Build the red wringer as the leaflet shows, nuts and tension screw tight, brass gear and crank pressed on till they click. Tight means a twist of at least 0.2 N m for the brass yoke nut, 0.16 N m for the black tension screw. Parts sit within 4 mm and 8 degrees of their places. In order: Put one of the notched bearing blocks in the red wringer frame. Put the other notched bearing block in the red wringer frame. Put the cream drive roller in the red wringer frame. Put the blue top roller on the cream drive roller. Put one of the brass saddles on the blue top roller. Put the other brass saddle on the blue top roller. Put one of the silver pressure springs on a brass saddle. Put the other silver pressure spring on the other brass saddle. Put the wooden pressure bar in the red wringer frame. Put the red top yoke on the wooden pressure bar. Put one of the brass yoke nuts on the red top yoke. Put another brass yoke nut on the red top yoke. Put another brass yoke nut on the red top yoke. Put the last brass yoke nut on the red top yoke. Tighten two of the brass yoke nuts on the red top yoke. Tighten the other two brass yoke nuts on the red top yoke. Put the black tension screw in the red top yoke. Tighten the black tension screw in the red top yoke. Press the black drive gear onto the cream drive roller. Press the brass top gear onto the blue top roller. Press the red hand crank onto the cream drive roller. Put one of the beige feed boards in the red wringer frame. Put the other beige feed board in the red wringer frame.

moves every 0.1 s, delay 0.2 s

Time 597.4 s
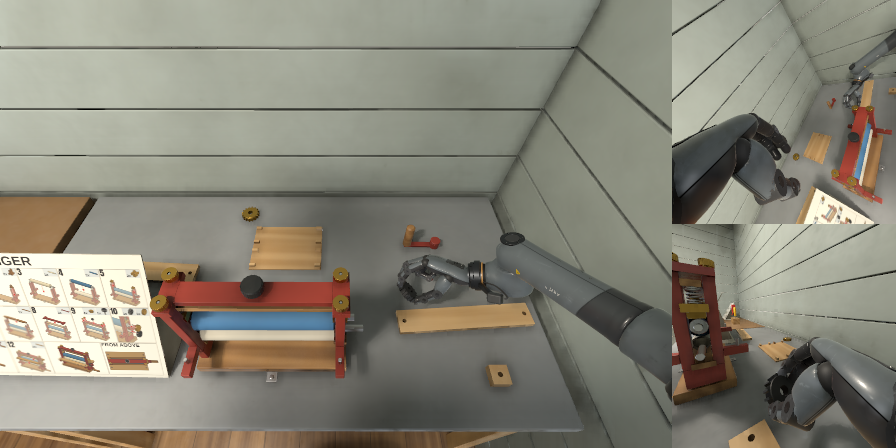C551 R543670341432570476440467573035t516520623i526572625m506573625r486542556e607594267 L413540312500600500443500418037t517480624i526426625m506426625r487460567e386521210 E500550

R485498482492509514500e491520472
R485498482492508514500e489519472
R485498482492508515500e487518473
R485499482492508515500e485517472
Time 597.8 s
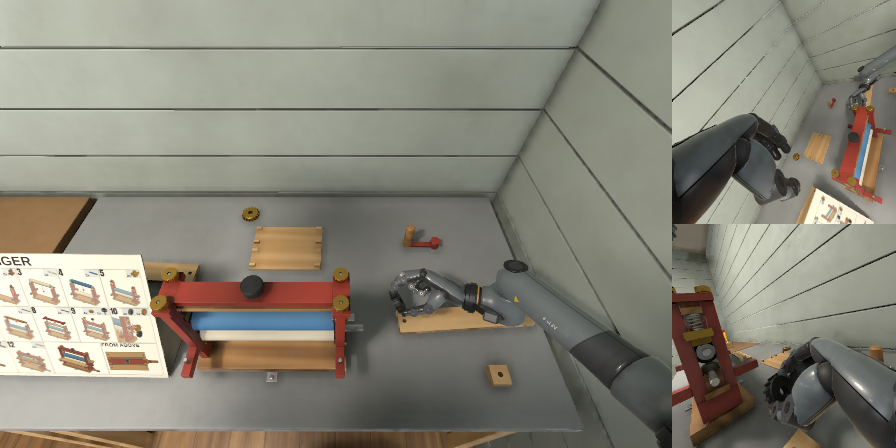C551 R536668332415548479460466585035t516520623i526571625m506573625r486542556e602606252 L413540312500600500443500418037t517480624i526426625m506426625r487460567e386521210 E500550

R485498482491508514500e483516472
R485498482491508514500e480516470
R485499482492508514500e477515470
R485499483493508514500e477513472
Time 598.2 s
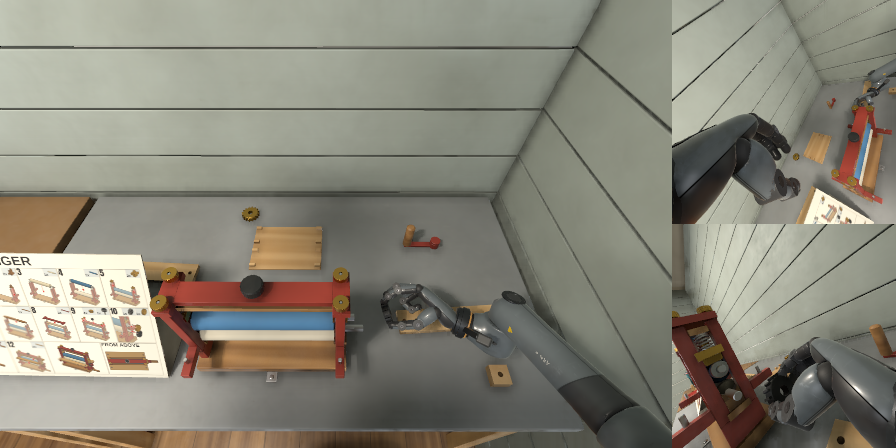C551 R529667325404525485478472593035t516520623i526571625m506573625r486542556e595613239 L413540312500600500443500418037t517480624i526426625m506426625r487460567e386521210 E500550

R487498485493507512500e482509477
R489498487494505510500
R492499491496504507500
R495500494497503505500e489503490
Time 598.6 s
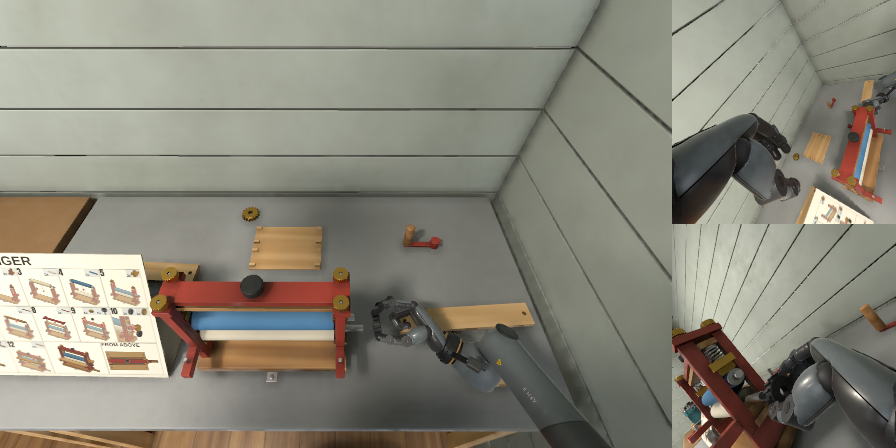C551 R524665319400507493492479597035t516520623i526571625m506573625r486542556e588616231 L413540312500600500443500418037t517480624i526426625m506426625r487460567e386521210 E500550

R498499497
hold
R500500500
hold
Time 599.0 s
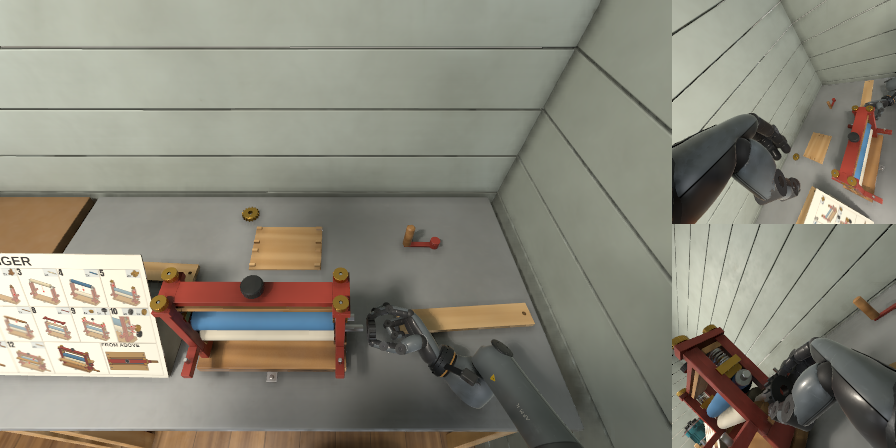C551 R521665316400499498498483598035t516520623i526571625m506573625r486542556e584618226 L413540312500600500443500418037t517480624i526426625m506426625r487460567e386521210 E500550

R499499500
R496497500500501500500t506538487m500479492r500501500
R494495500500502499500
R494495500501502499500
R495497500
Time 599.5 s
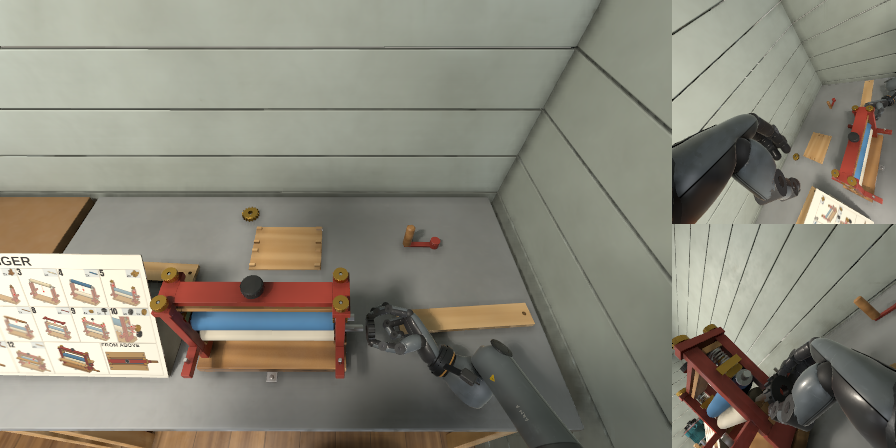C551 R520665316400499498498483599035t516520623i526571625m506573625r486542556e584618226 L413540312500600500443500418037t517480624i526426625m506426625r487460567e386521210 E500550

R495499500
R495500500
R495500501
R495500500
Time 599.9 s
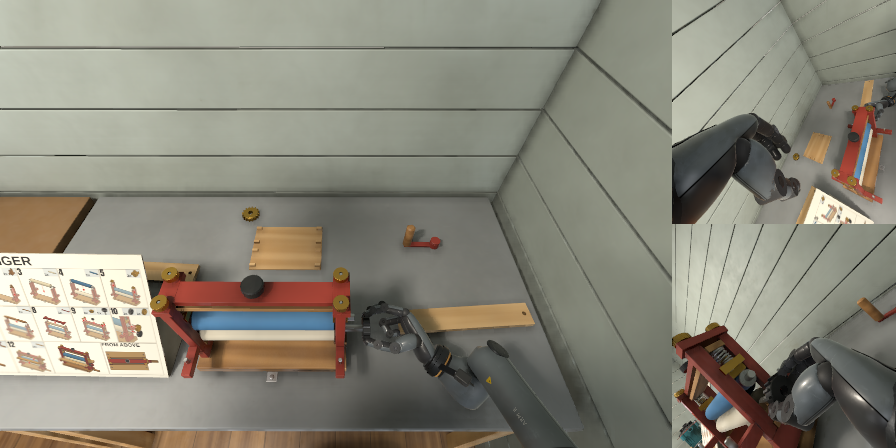C551 R518663316400500500500482598035t516520623i526571625m506573625r486543556e583618224 L413540312500600500443500418037t517480624i526426625m506426625r487460567e386521210 E500550

hold
hold
R500499500
hold
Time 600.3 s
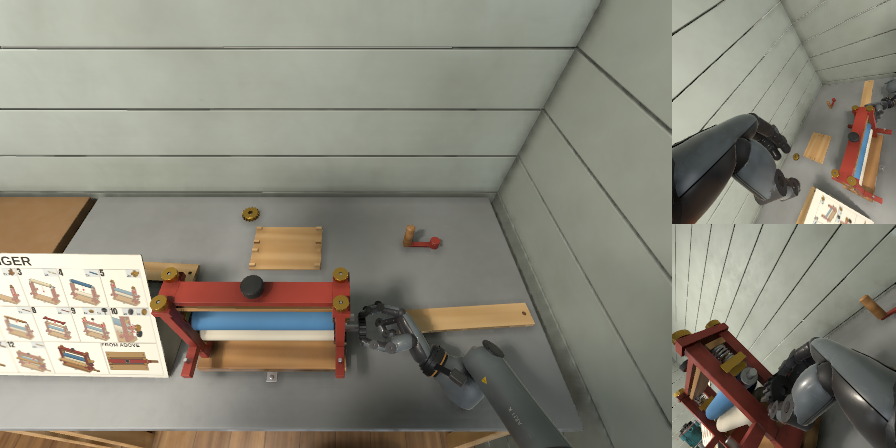C551 R516663316400500500500482598035t517520623i526572625m506573625r486543556e582618225 L413540312500600500443500418037t517480624i526426625m506426625r487460567e386521210 E500550

R500500500
R498500500
R493499500
R488499500
R488500500
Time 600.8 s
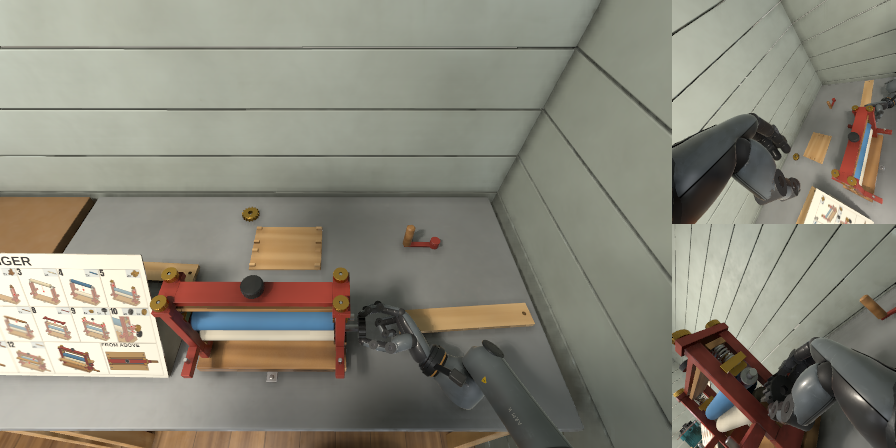C551 R516663316400500500500482598035t517520623i526571625m506573625r486543556e582618225 L413540312500600500443500418037t517480624i526426625m506426625r487460567e386521210 E500550

R490500500
R492500500
R494500500t503526493i499487497m500486495
R496500500t501506499i500497499m500497499
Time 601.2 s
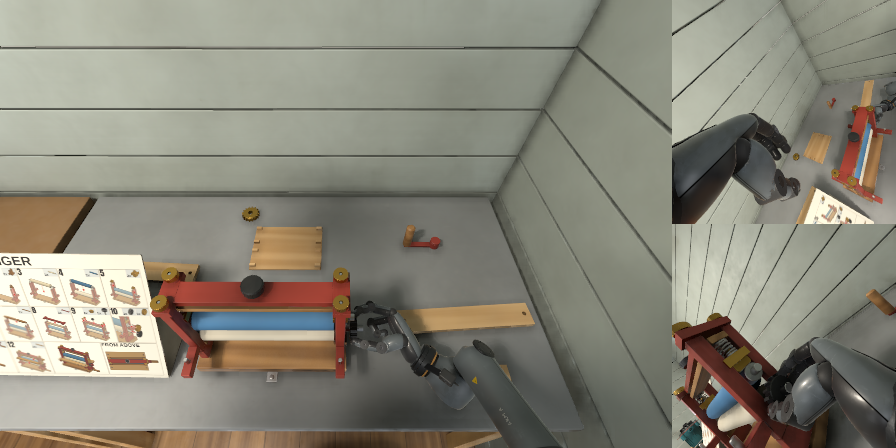C551 R511663316400500500500482598035t517520623i526572625m506572625r486543556e580619225 L413540312500600500443500418037t517480624i526426625m506426625r487460567e386521210 E500550

Rt500499500i500501500m500501500
Rt500499500i500502500m500501500
Rt500499500i500502500m500502500
Rt500499500i500502500m500502500
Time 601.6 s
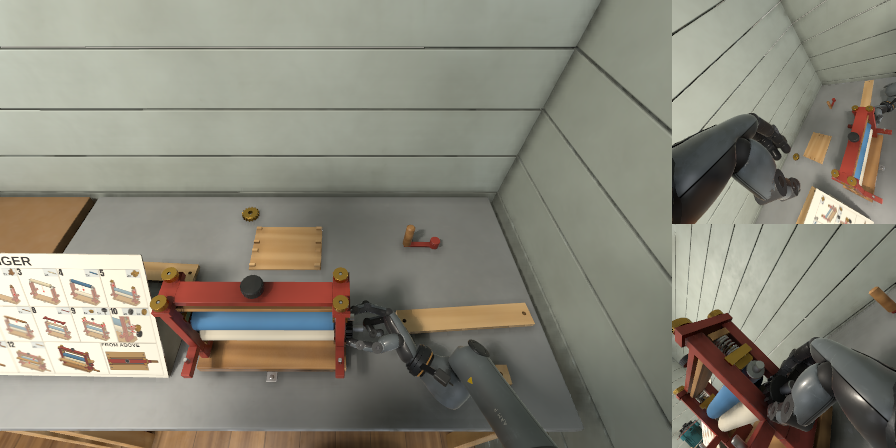C551 R509663316400500500500482598038t517518624i526572625m506574625r486543556e579619225 L413540312500600500443500418037t517480624i526426625m506426625r487460567e386521210 E500550

Rt500494500i501506500m500507500r500499502
Rt500489500i501511500m500511500r500499505
Rt500491500r500499505
Rt500495500m500505500r500499505
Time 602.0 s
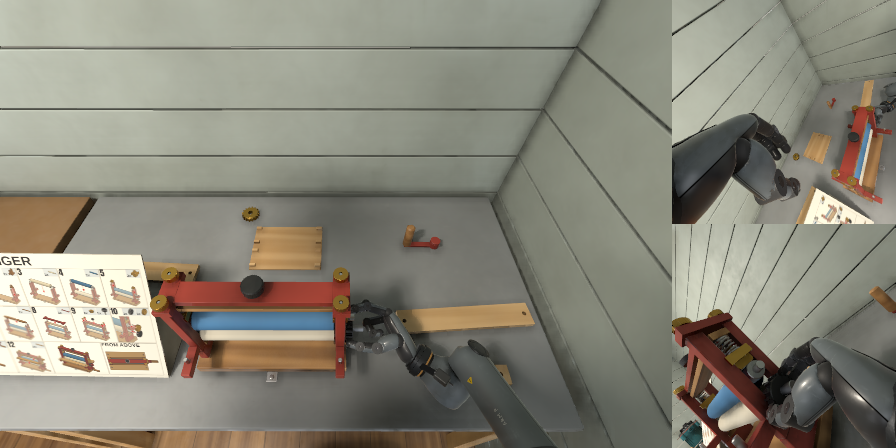C551 R509663316400500500500482598051t517512624i526579625m506581625r487542558e579619225 L413540312500600500443500418037t517480624i526426625m506426625r487460567e386521210 E500550

Rt500499500r500499505
Rt500501500r500499504
Rr500499504
hold
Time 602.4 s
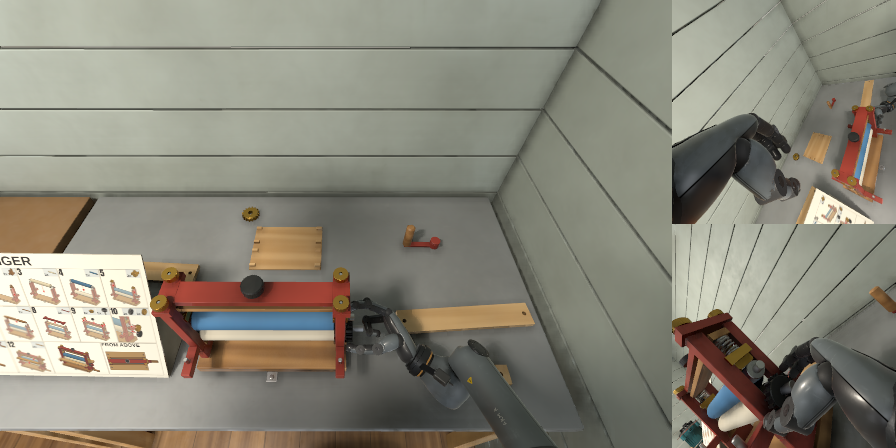C551 R509663316400500500500482598061t517507624i527585625m506586625r487541564e579619225 L413540312500600500443500418037t517480624i526426625m506426625r487460567e386521210 E500550

hold
R508500500
R517499500
R525497499e515494498
R531494502500500499500t500499500i500501500m500501500
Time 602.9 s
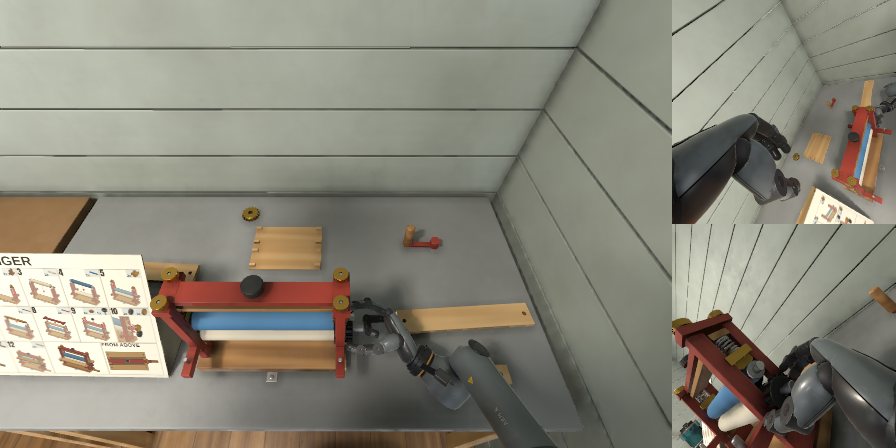C551 R512663316400500500500482598060t517508624i527585625m506586625r487540567e581619224 L413540312500600500443500418037t517480624i526426625m506426625r487460567e386521210 E500550

R531490511501499495500
R527487522502498491500
R522486533502497487500t500499500i500501500
R517485539503497484500
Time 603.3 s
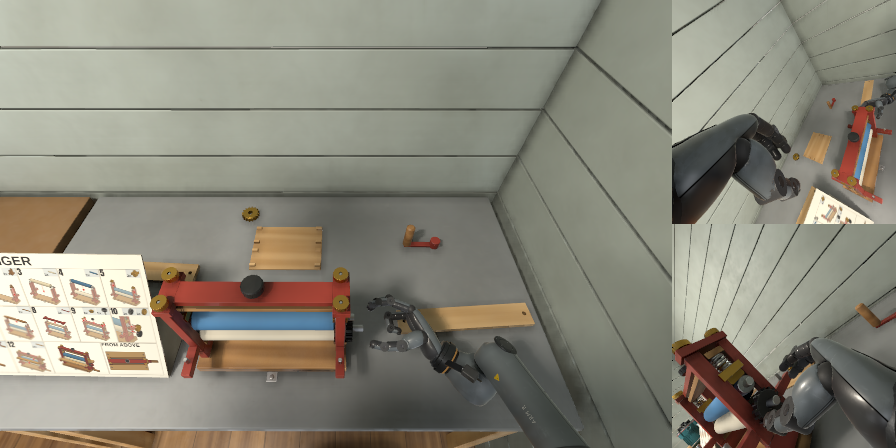C550 R523661318400503499499482598061t517508624i527586625m506586625r487540567e587616225 L413540312500600500443500418037t517480624i526426625m506426625r487460567e386521210 E500550

R515484542504497483500e528484533
R515485542504497482500e527480536
R514485541503497482500e523478537
R512484540503497482500e520477538
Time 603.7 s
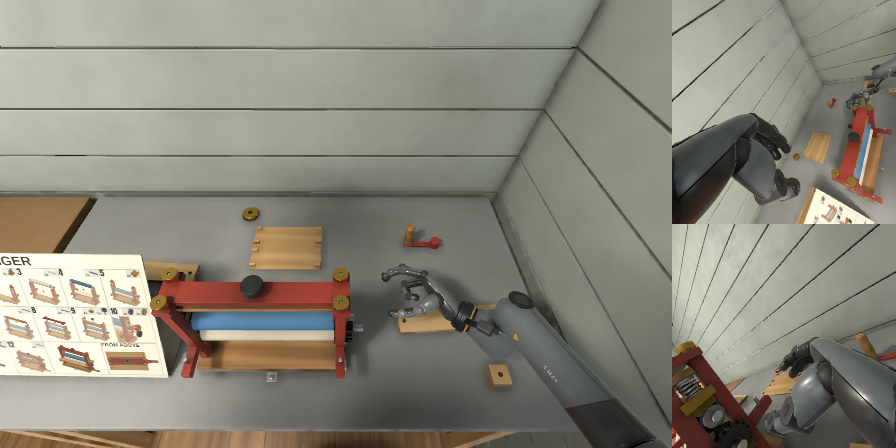C551 R531655334403525495490479597063t517507624i527586625m506586625r487540567e599610236 L413540312500600500443500418037t517480624i526426625m506426625r487460567e386521210 E500550

R508484539504497482500e517475538
R504485539504497482500
R500485537503497482500
R496485536503497482500
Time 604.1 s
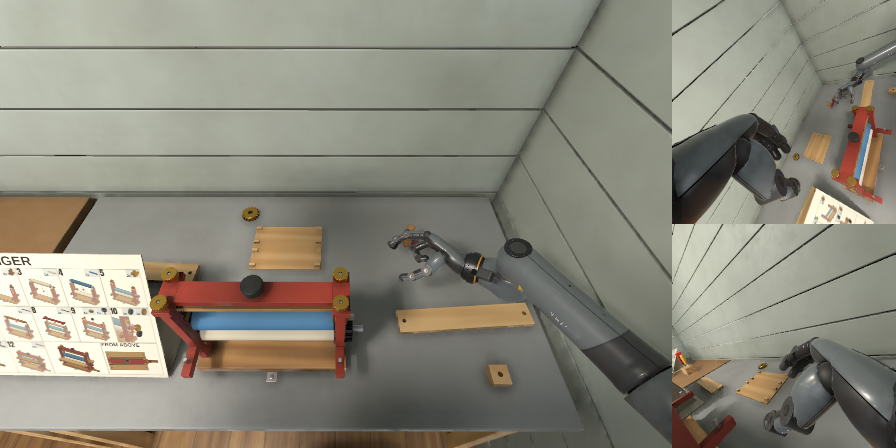C551 R536649352414551493479478595063t517507624i527586625m506586625r487540567e607600253 L413540312500600500443500418037t517480624i526426625m506426625r487460567e386521210 E500550

R491485535504497482500
R486485533504497482500
R482485532504497482500
R478485531504497483500
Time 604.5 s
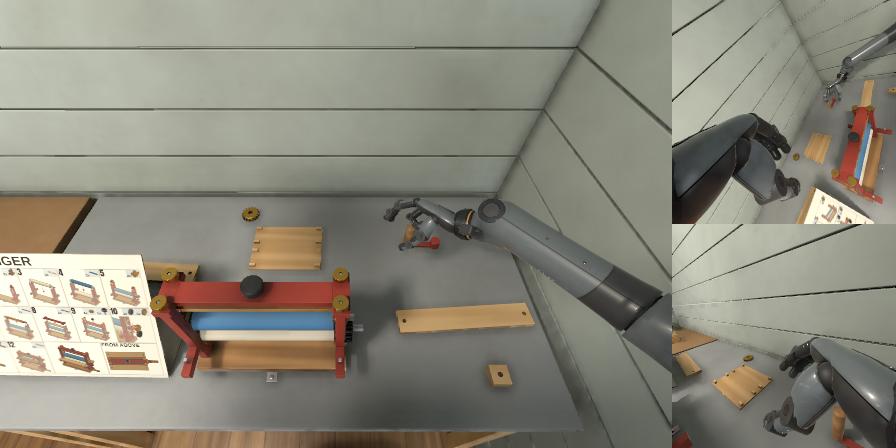C551 R535644368431572492468480593063t517507624i527586625m506586625r487540567e609589271 L413540312500600500443500418037t517480624i526426625m506426625r487460567e386521210 E500550

R473485530504497483500
R470486529504497482500
R466486528503497482500
R464486527503497482500e462487534
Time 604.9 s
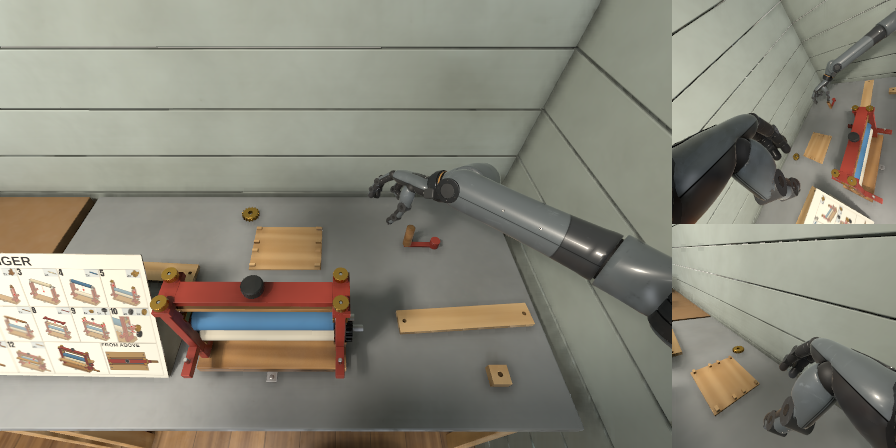C551 R526638382453588493459485590063t517507624i527586625m506586625r487540567e602581287 L413540312500600500443500418037t517480624i526426625m506426625r487460567e386521210 E500550

R463487526504497482500e458485532
R465488524504497483500
R469490521503497485500
R475492517502497488500
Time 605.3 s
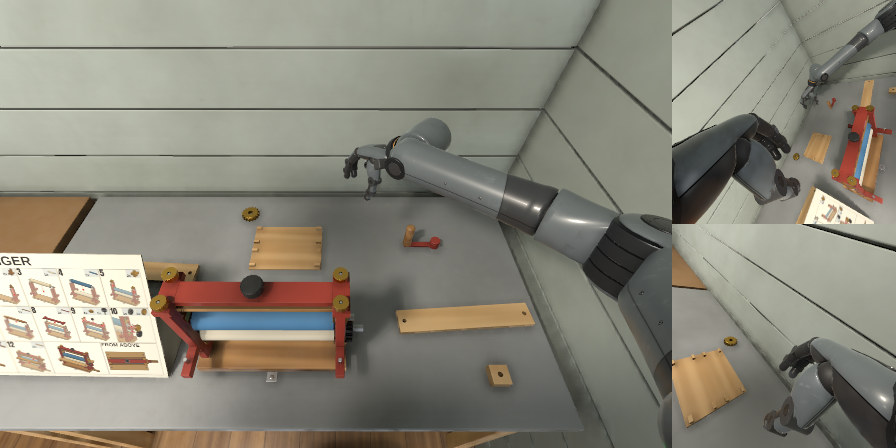C551 R510632395482598497451494587063t517507624i527586625m506586625r487540567e580574304 L413540312500600500443500418037t517480624i526426625m506426625r487460567e386521210 E500550

R481494512502498491500
R487496508502499494500
R494498504
R499500501
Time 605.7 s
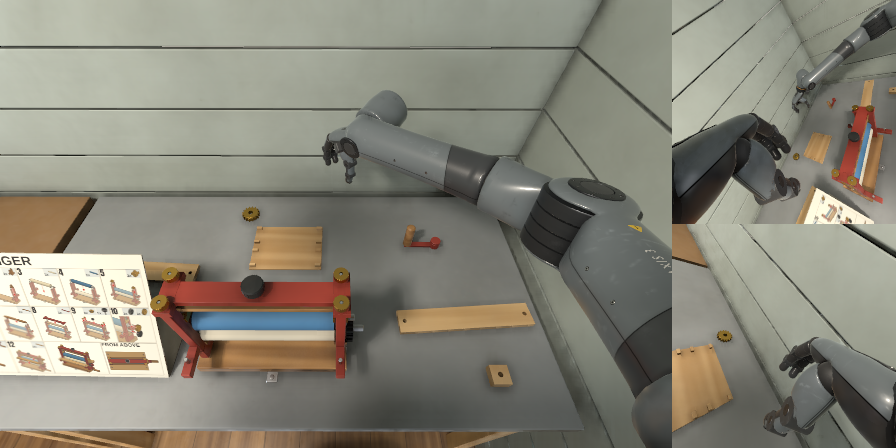C551 R502629402498600499447499585063t517507624i527586625m506586625r487540567e568570309 L413540312500600500443500418037t517480624i526426625m506426625r487460567e386521210 E500550

R500501500500500500500
hold
hold
B500500501
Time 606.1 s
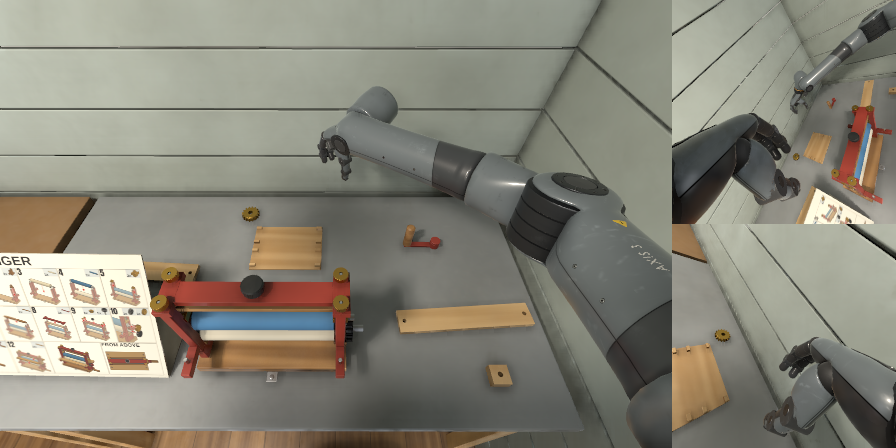C551 R500628403500600500447500585063t517507624i527586625m506586625r487540567e565569310 L413540312500600500443500418037t517480624i526426625m506426625r487460567e386521210 E500550

B500500510
B500500526
R499499499 L499500499 B500500544
R497499499 L497500498 B500500557
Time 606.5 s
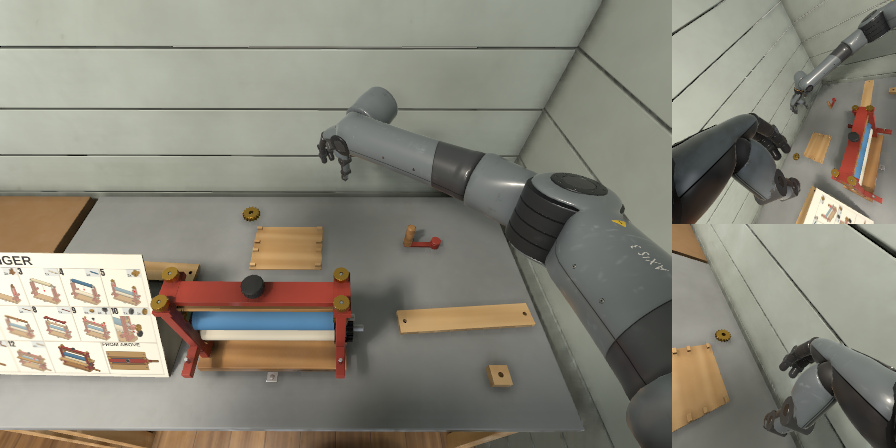C551 R500628403500600500447500585063t517507624i527586625m506586625r487540567e565569310 L413540312500600500443500418037t517480624i526426625m506426625r487460567e386521210 E500550

R496499499 B500500564
L498500498 B500500564
B500500558
B500500547
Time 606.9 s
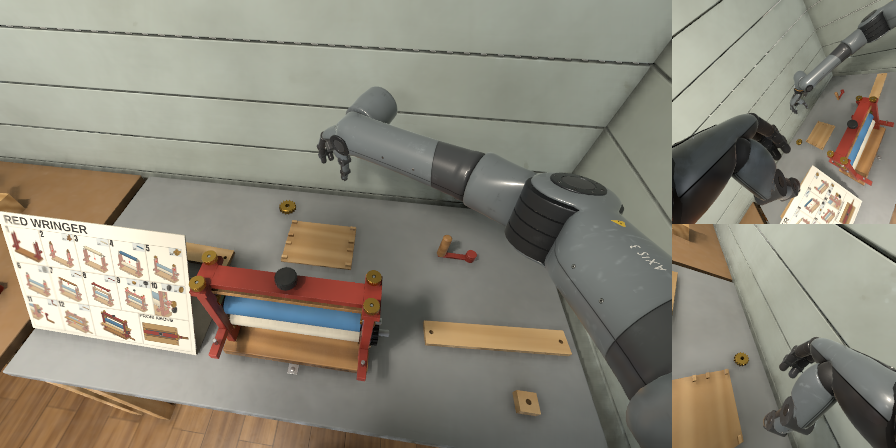C551 R499628403500600500447500585063t517507624i527586625m506586625r487540567e564569310 L413540311500600500443500418037t517480624i526426625m506426625r487460567e386521210 E500550

R503500500 B500500531
B501500513
R503501501 L502500502 B508500501
R503501501 B522500498
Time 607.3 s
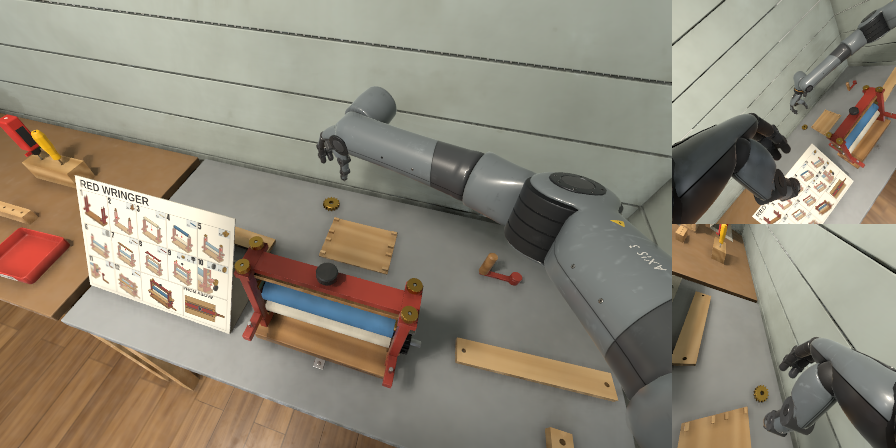C550 R500628403500600500447500585063t517507624i527586625m506586625r487540567e565569310 L413540311500600500443500418037t517480624i526426625m506426625r487460567e386521210 E500550

B536500499
B545500500
B547500501
B541500501
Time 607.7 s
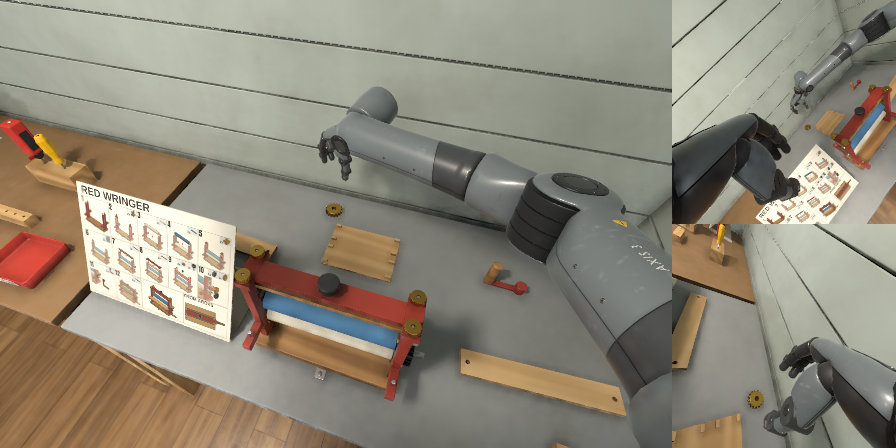C550 R500628404500600501447499585063t517507624i527586625m506586625r487540567e565570314 L413540312500600501443501418037t517480624i526426625m506426625r487460567e386521214 E500551

B528500501
B512500500
hold
hold
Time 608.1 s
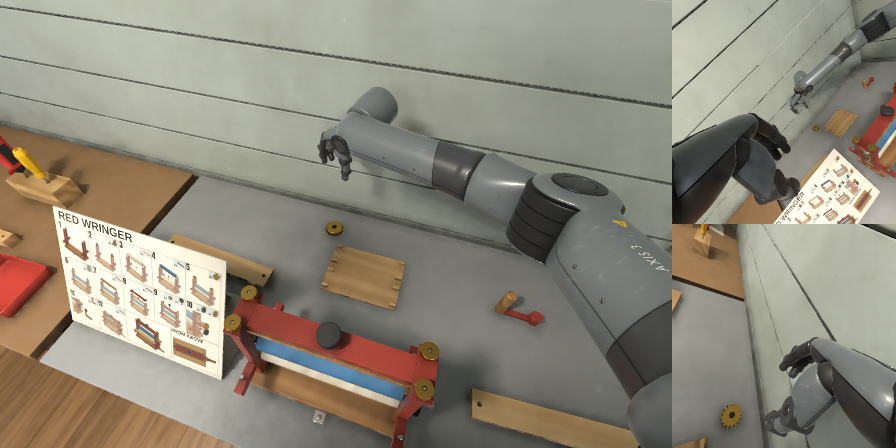C551 R500630402500600499447501585063t517507624i527586625m506586625r487540567e565569307 L413541311500600499443499418037t517480624i526426625m506426625r487460567e386521207 E500550

hold
hold
hold
hold
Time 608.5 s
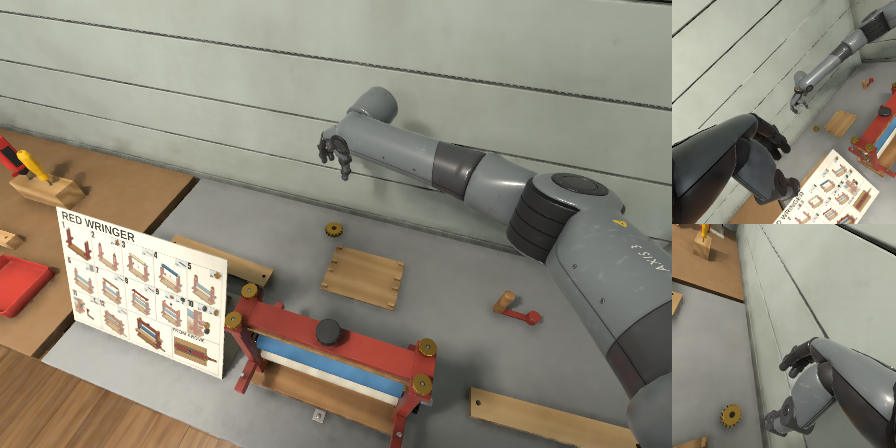C550 R500627404500600501447500585063t517507624i527586625m506586625r487540567e565570312 L413540312500600501443501418037t517480624i526426625m506426625r487460567e386521212 E500551

hold
hold
hold
hold
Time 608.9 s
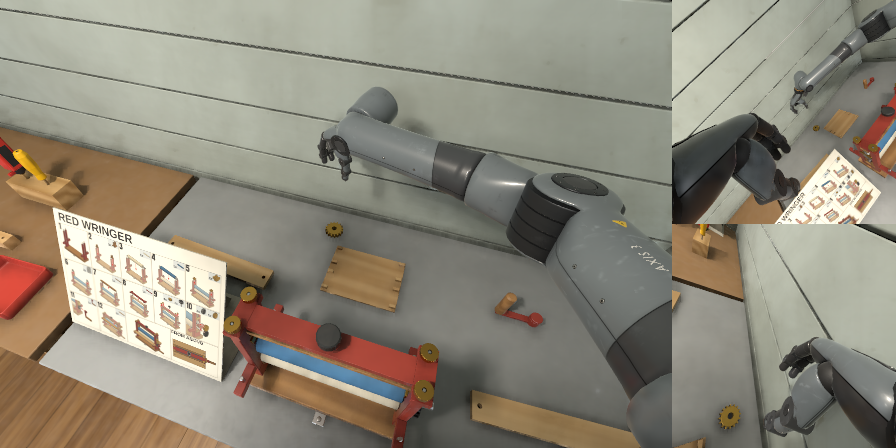C551 R500629403500600500447500585063t517507624i527586625m506586625r487540567e565569310 L413540312500600500443500418037t517480624i526426625m506426625r487460567e386521210 E500550

R500505502e500503500 L500504503e500503500
R501510501e500509500 L500510502e500509500
R500515500e500515500 L500515500e500515500
R500520499e499520500 L500519498e500520500
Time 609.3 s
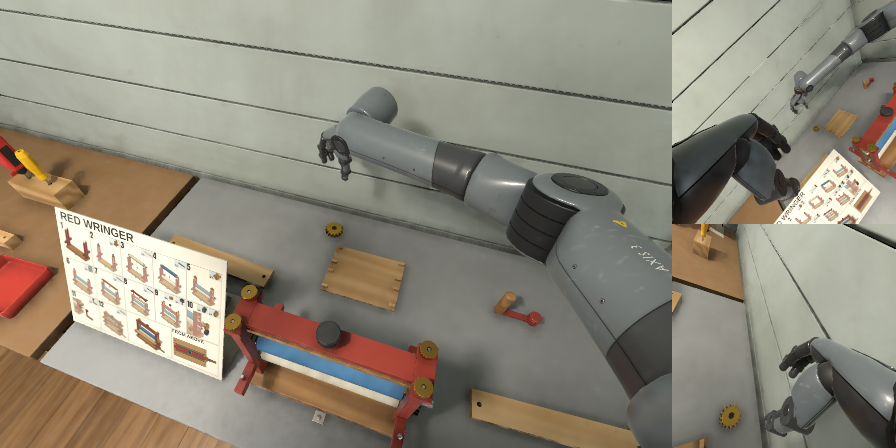C551 R500629403500600500447500585063t517507624i527586625m506586625r487540567e565570310 L413541312500600500443500418037t517480624i526426625m506426625r487460567e386522210 E500550

R500525499e498523499 L500524499e501521498
R500523500e499521500 L500523500e501519499
R500522501e500520500 L500522500e501519499
R501520501e500520500 L500521500e500521500
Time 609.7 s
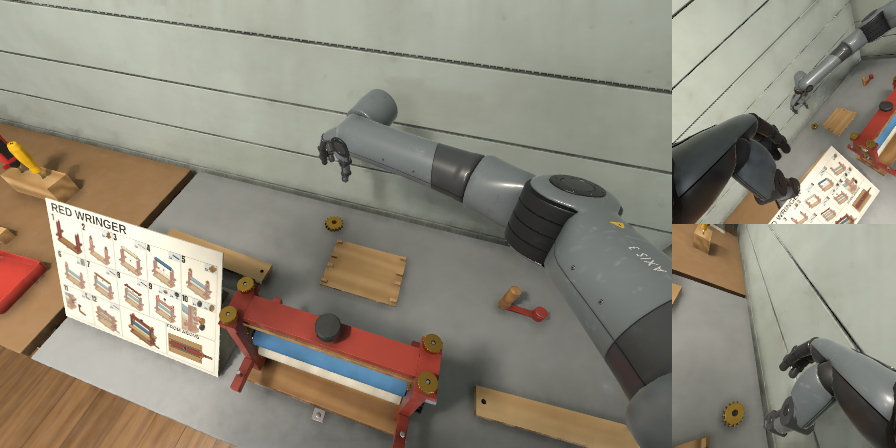C550 R500630403500600500447500585063t517507624i527586625m506586625r487540567e564570310 L413542312500600500443500418037t517480624i526426625m506426625r487460567e386521210 E500550

R501520500e500521500 L501520500e500521500
R500519499e500521500 L501519499e500520501
R500518499e501520500 L500518499e500520500
R500519500e500519500 L500519500e500520501
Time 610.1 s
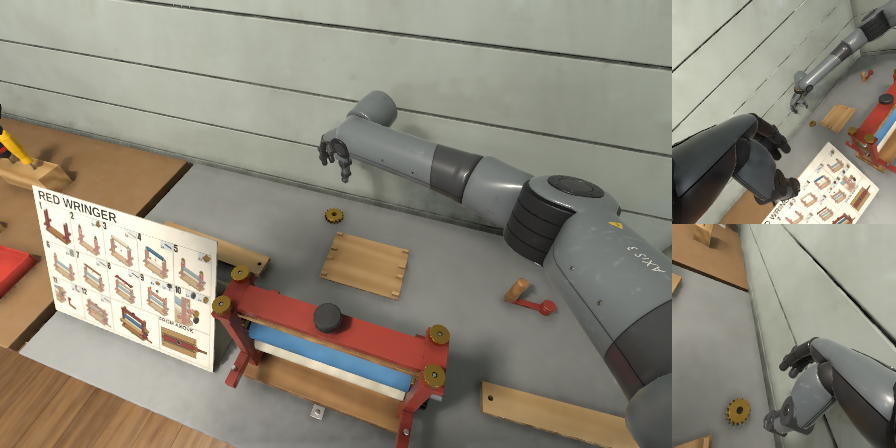C551 R500630403500600500447500585063t517507624i527586625m506586625r487540567e564571310 L413542312500600500443500418037t517480624i526426625m506426625r487460567e386522209 E500550

R500521500e499520500 L500521500e500520500
R500520500e500519500 L500520500e500519500
R500518500e501519500 L500518500e500519501
R500519500e500520500 L500519500e500520501
